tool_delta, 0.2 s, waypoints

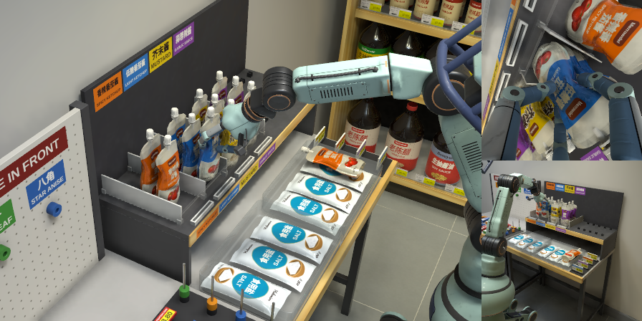R -22 910 1294, -54 79 29, -70 -62 37, 39, tips 0 -18 146, 32 15 147, -27 11 147. Base. Camera 1214, 3 60 80, 100 -4 0

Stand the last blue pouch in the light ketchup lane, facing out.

R500488516500500500485t500499501i493500499m506501499 B500500500
